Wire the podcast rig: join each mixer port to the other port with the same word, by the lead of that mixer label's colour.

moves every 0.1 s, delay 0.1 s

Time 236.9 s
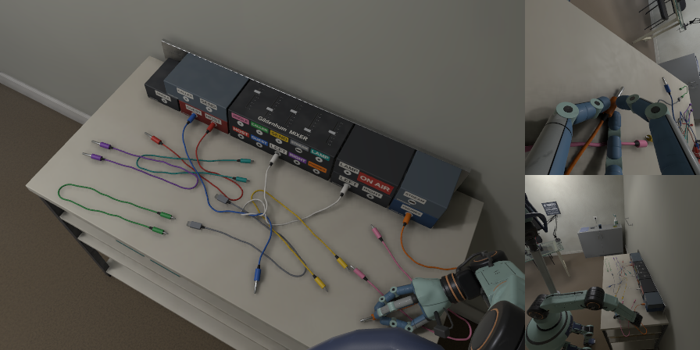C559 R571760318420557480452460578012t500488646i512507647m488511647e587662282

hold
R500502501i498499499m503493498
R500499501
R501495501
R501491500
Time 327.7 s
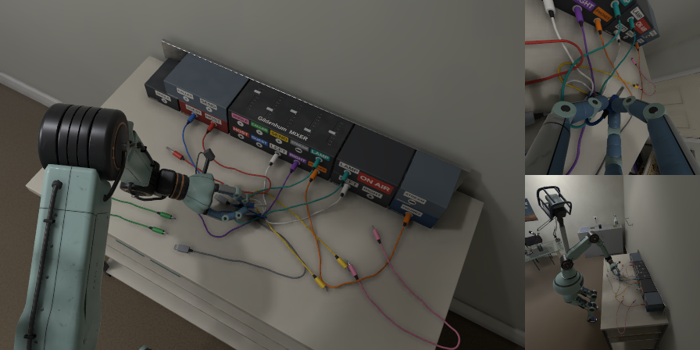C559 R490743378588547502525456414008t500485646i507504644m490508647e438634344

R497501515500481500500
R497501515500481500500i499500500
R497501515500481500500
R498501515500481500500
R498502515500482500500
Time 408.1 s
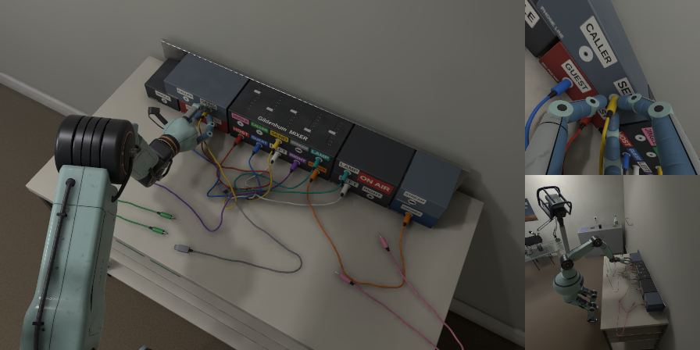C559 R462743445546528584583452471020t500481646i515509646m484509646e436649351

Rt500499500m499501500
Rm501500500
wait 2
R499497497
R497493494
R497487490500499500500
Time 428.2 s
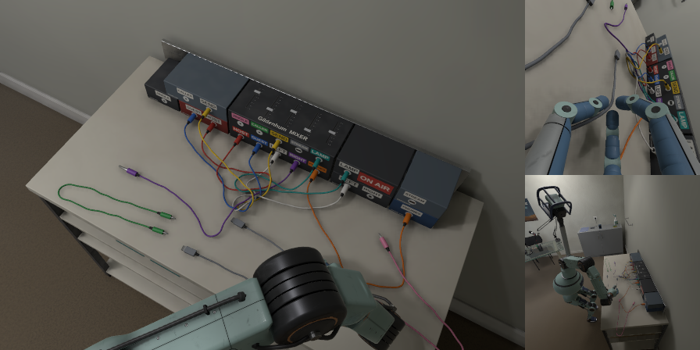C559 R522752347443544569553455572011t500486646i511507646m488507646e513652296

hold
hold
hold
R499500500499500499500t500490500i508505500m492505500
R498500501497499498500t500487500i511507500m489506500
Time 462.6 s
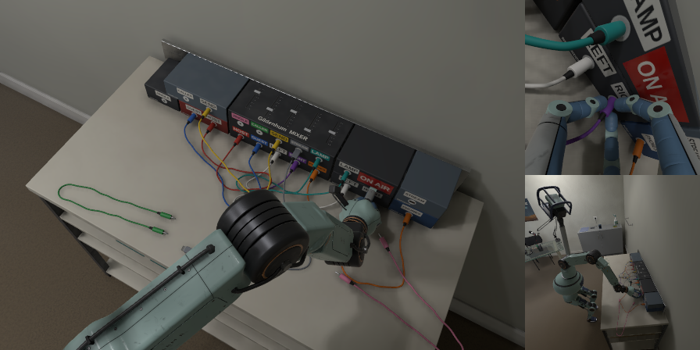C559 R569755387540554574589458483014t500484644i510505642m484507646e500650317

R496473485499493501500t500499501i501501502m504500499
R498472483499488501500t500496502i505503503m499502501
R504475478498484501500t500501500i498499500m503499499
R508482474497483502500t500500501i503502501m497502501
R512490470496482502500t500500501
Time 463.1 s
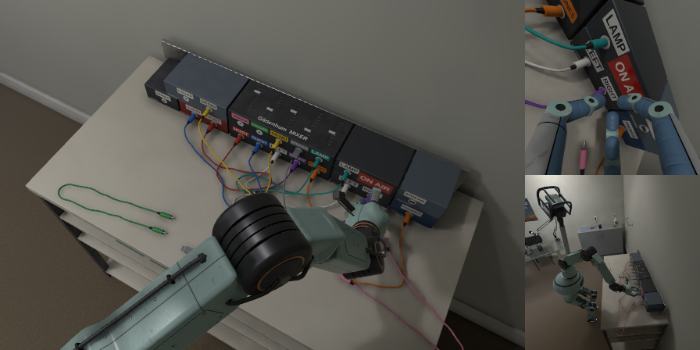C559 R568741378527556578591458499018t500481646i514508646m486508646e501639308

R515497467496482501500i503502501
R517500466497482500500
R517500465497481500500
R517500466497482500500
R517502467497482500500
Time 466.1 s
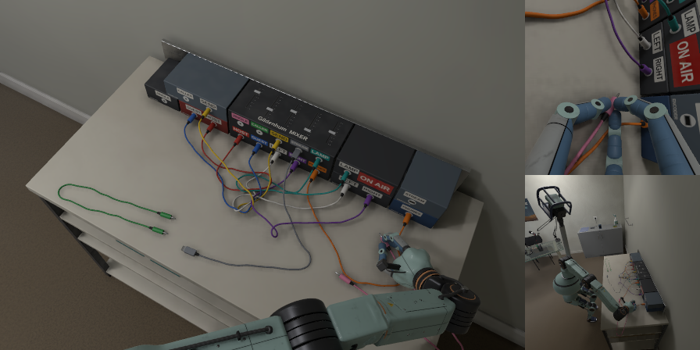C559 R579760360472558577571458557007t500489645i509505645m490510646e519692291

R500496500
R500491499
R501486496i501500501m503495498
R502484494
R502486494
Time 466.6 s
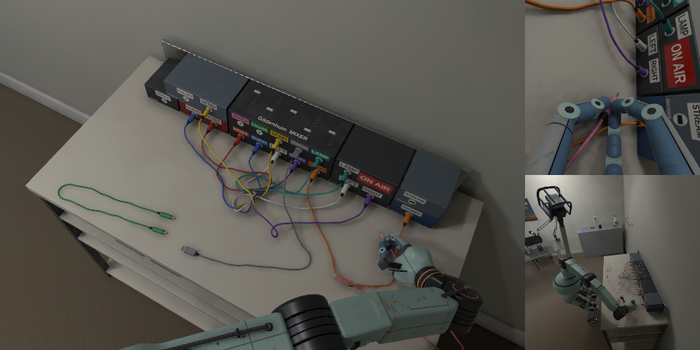C559 R579756360472558577571459557005t500488647i505503644m490509646e519687291

R502490495
R501495497
hold
hold
hold
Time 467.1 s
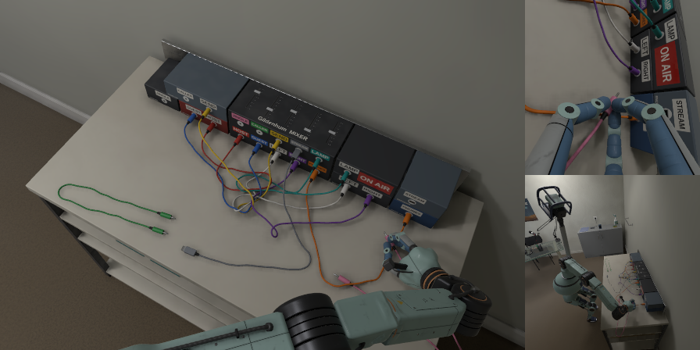C559 R580752357472558577571459557005t500488647i506503645m490509646e520683290

R500498501501503500500
R501496500501506500500
R501493499500511500500
R502491499500515500500
R502489500500517500500i499500499
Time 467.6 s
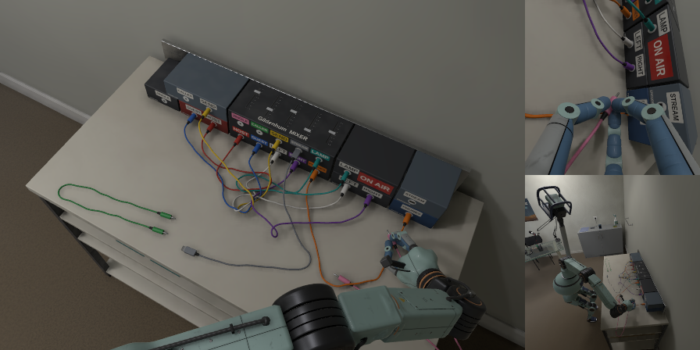C559 R581749358482557580578458547005t500488647i506503645m490509646e519674291

R502489501499518501500
R503491503499519500500
R504494506500519500500
R504497508500518500500
R505499510500519500500
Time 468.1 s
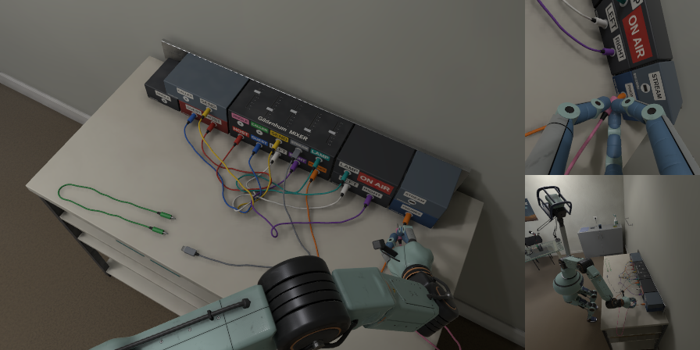C559 R583745359510557582589459518004t500488647i505503644m490509646e514654294

R505500511500519500500
R505500512500519500500
R506502513500517500500
R507505513500515500500t500504498m504494497
R507510514500512500500i501500501m503495498
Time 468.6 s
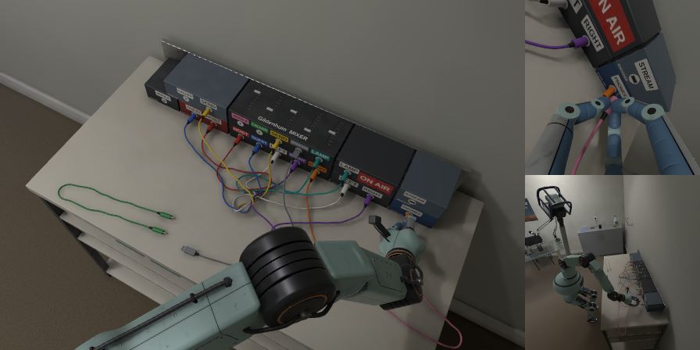C559 R587746365536556574590459487004t500488647i505503644m490509646e509647301

R507513514500507500500
R506510511500503500500
R504506507
R502503503t500503499
hold
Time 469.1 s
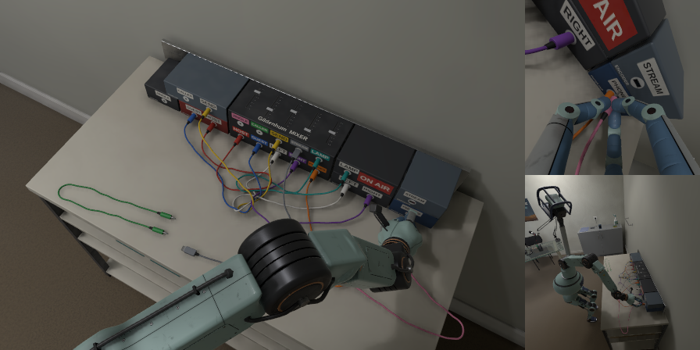C559 R590750371543557571589459479005t500489646i506504645m490509647e508651306

hold
hold
R500501500499501500500
R500503500498502500500
R500504500
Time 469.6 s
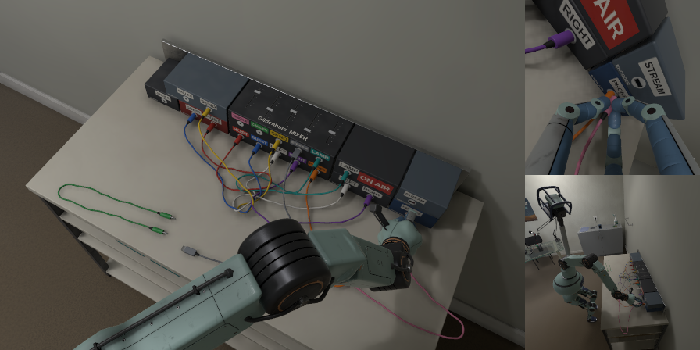C559 R590751371543557570589459478005t500488647i506504645m490509647e508652306

R500505500t500503499m502496499
R500505500503501498500t500501500m501499500
R500506500507501495500t500499500i501501500m499501500
R501507499509500494500t500496500i503502500m497501500
R501507499509500494500
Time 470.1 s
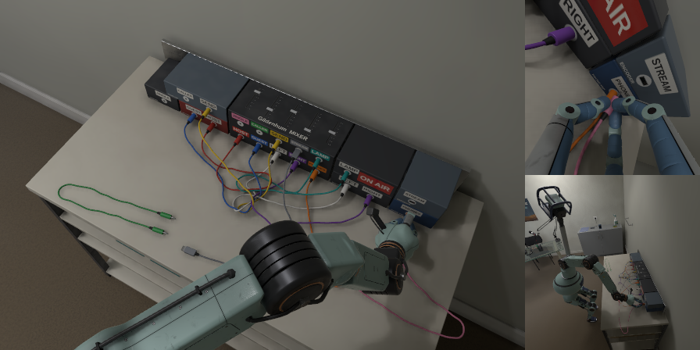C559 R590753371547551572586457475007t500488647i507504645m490511647e508654307

R501505500506500496500
hold
R500501500m501500500
Rt500505500i502501502m503495500
Rt500504498i498499499m504495497
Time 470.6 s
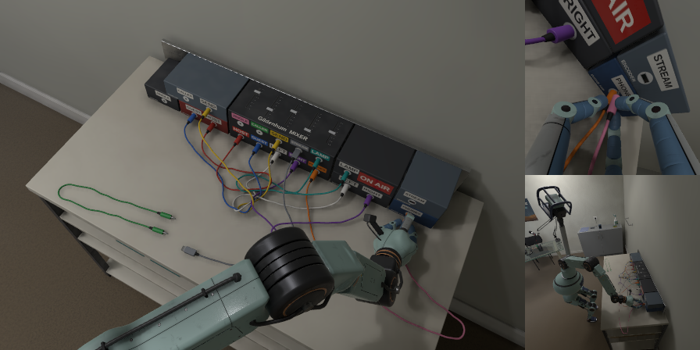C559 R590754371549544576585455472013t500484647i511506645m488510647e510659307

Rt500506497i495497497m506494496
hold
Rt500503499i496498499m503497498
Ri496499499
R500500500
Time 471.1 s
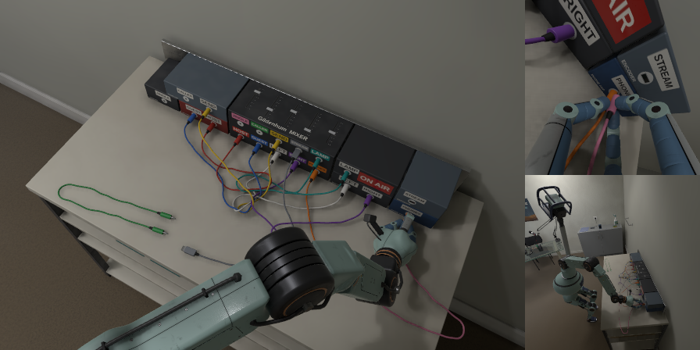C559 R590755371549544576585455472009t500488646i511506645m489508646e510659307

R500496499i495498498m504497498
R499491497t500503498
R498488496
R498489497t500502499i498499499m503498499
R499493498
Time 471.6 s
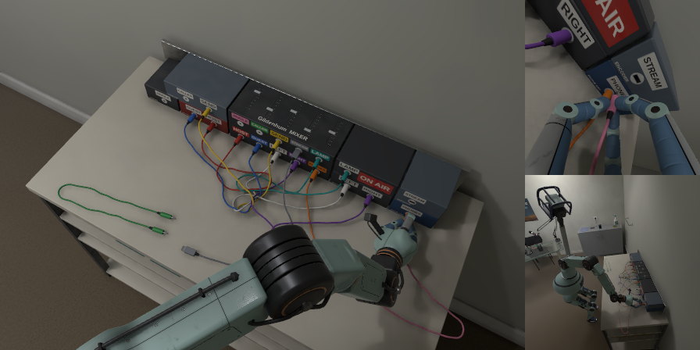C559 R589751370549544576585455472009t500488646i511506646m489508646e509656306

hold
Rt500502499m503498498
hold
R499499500t500503498i496497498m505497497
R496496496502499499500t500509495i489493493m511493493
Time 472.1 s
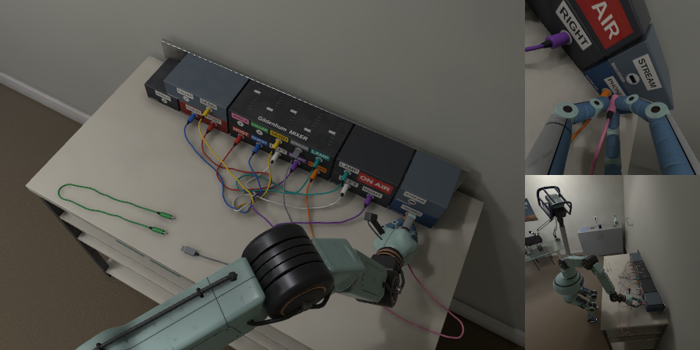C559 R589750369549544576585455472009t500487646i511506646m489508646e509654306

R490492490504498497500t500515492i481489488m519489488
R482485481508496495500t500516491i479489486m520488486
R474480475511494494500t500517490i480489485m520487485
R468479471510490495500t500517490i479489485m521486485
R463480471508487496500t500518490i478488484m521486484
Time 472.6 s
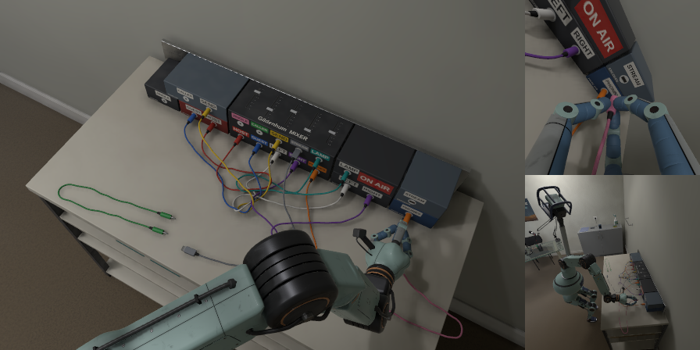C559 R580742361546530584583452472006t500489645i509504645m491507645e510649301

R460484472505484498500t500519489i477488483m522485483
R457487474502482499500t500519488i477488482m523485482
R456488475501481500500t500520487i476487481m524484481
R456489476501480501500i475487480
R455492479500480500500t500521486i474486479m525483479
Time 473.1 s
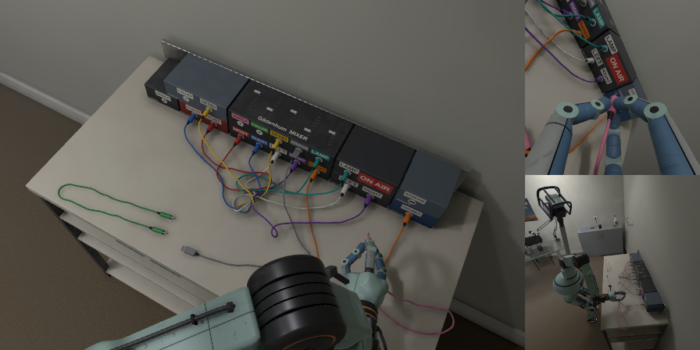C559 R557734346519524595587451494005t500489645i509504644m491507645e511641290

R453494483500482500500i473486478m526482478
R450497489500483501500t500522485i473485477
R448500494500483500500t500523485i472485476m527481476
R448501496500483500500i471484475m528481475
R447501497500483501500
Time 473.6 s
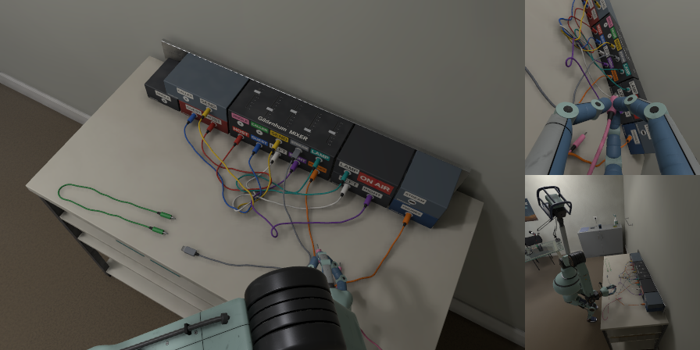C559 R530732338490524596585451521005t500490644i509504644m491507645e510636284

R446502497500484501500
R446502497500484500500
R448502500500484500500
R448503503500484500500
R448504508500486500500
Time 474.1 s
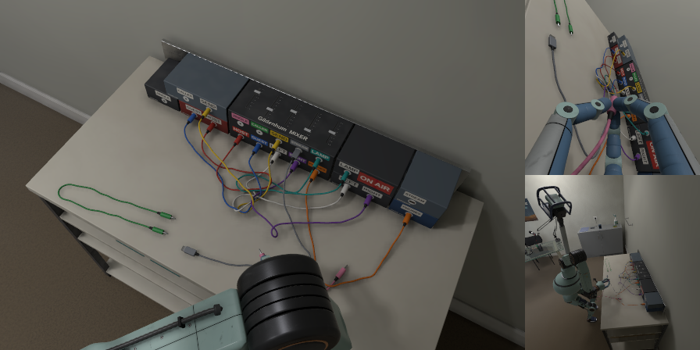C559 R501733337463524590575451544005t500490645i509504644m491507645e508634287

R448504512500487500500
R449504515500487500500t500523484m528480475
R449505516500487500500
R449505515500488500500
R450504515499488500500
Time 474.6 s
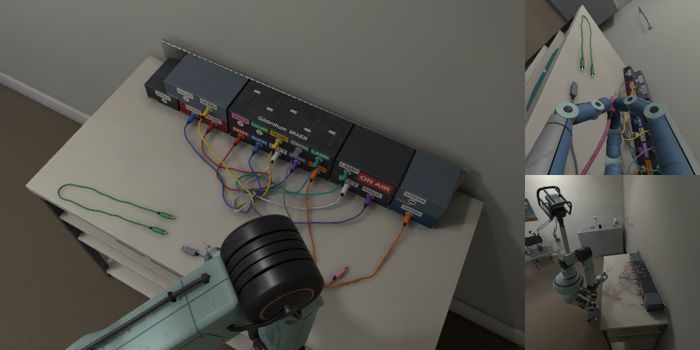C559 R472735343443524579563451560005t500490644i509504644m491507645e503634299

R451504517499489500500
R451504519500490501500
R452504522500492500500t500524484i470484474m528479475
R453503523500494500500
R452503524500494500500
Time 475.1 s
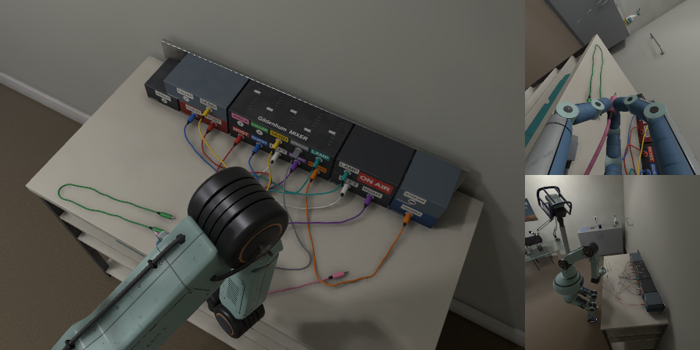C559 R445738352430524567551452571005t500490644i509504644m491507645e492636317

R453503524500495500500
R456503524500495500500
R460503522500496500500
R470502516500497500500
R480501510
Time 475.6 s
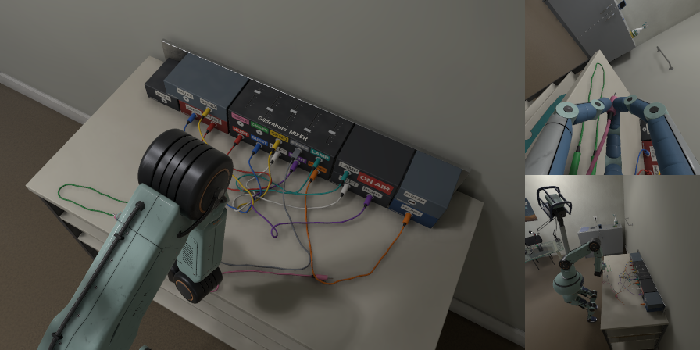C559 R420739364424524560544452576005t500490644i509504644m491507645e474638334

R491501505
hold
Ri471485474m527479475
hold
hold
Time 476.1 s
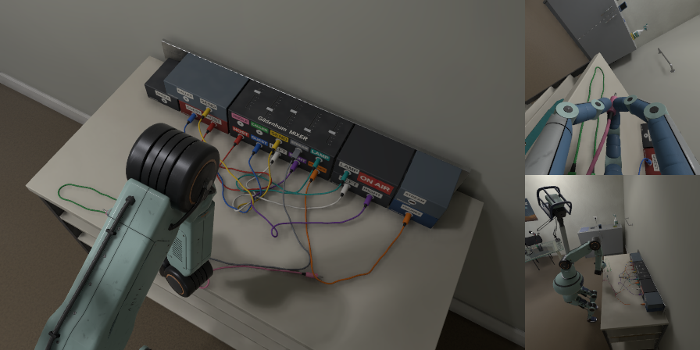C559 R417740366423524560544452576005t500490644i509504644m491507645e469639337

hold
hold
hold
R504495504500501500500
R508490510500504500500
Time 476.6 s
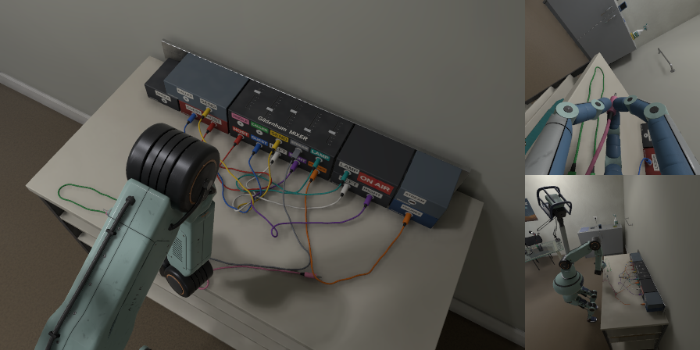C559 R417739366424524560544452576005t500490644i509504644m491507645e469639337

R513483517500507500500
R518477524500510500500
R523472529500513500500
R524470531500514500500
R524469530500514500500
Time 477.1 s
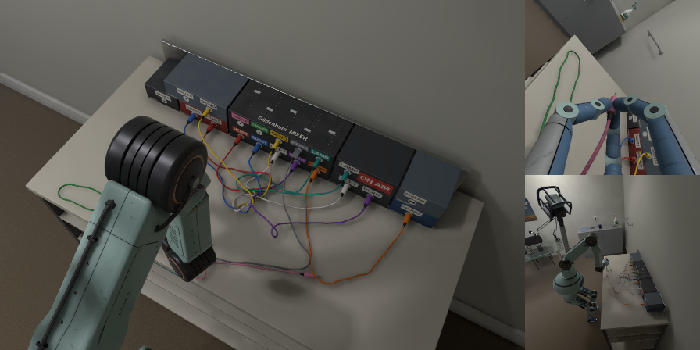C559 R426728378435525572556452567005t500490644i509504644m491507645e466628332

R525468531500515500500
R524467530500515500500
R522466528501515500500
R521462526501515500500
R519461523500515499500
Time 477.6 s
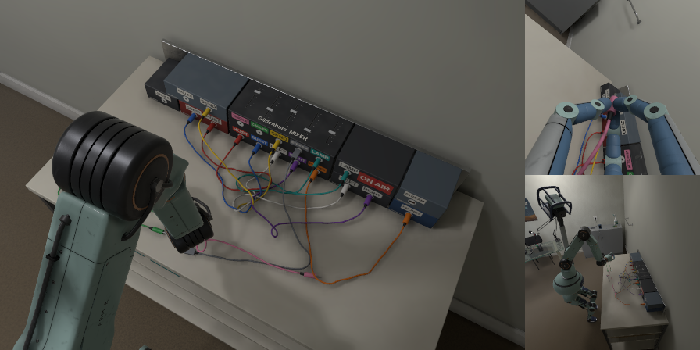C559 R439710395457524587572452550005t500490644i509504644m491507645e458613321

R516460521500514499500
R514464518500512500500
R511473513500509500500t499524484m527478475
R507482508500507500500
R503491504
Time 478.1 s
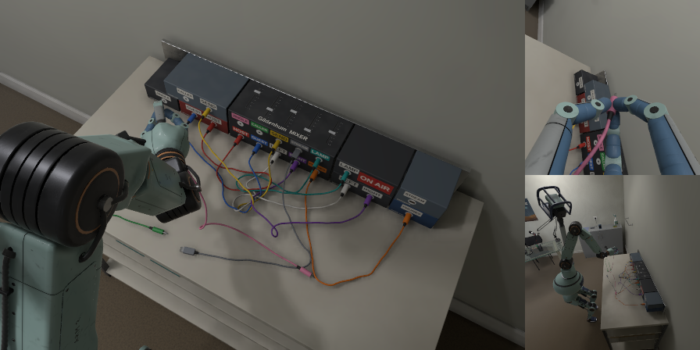C559 R448692405476525594581451533005t500490644i509504644m491507645e449601308

hold
hold
hold
hold
hold
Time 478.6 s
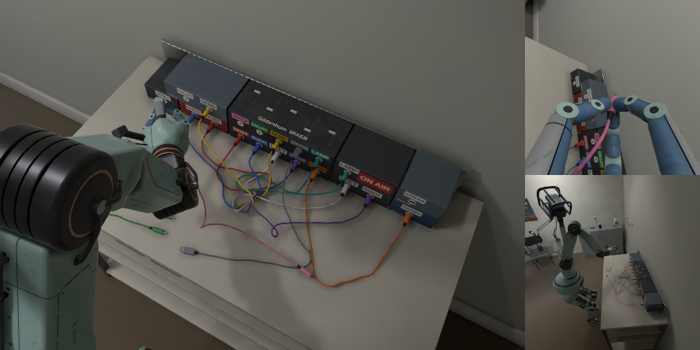C559 R448690405478525594582452532005t500490645i509504644m491507645e448599307

hold
R494500505500502500500
R487501512500505500500
R477502521500508500500
R471504526500511500500
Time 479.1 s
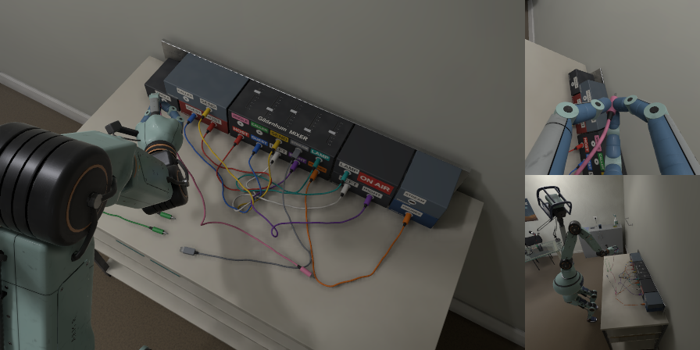C559 R444691409483524595583452527005t500490645i509504644m491507645e446600308

R478512523500514500500
R491522516500517500500
R508532507500518500500
R520540500500518500500
R527543497500518500500
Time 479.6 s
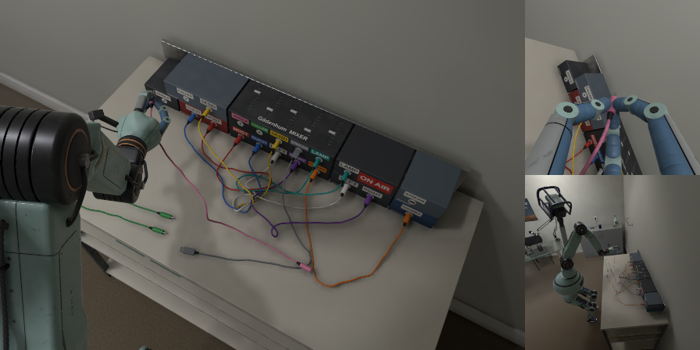C559 R440702418510524596588452503005t500490645i509504644m491507645e438606320

R530543497500518500500
R533540497500516500500
R537539497500514500500
R538538498500513500500
R537537499500512500500
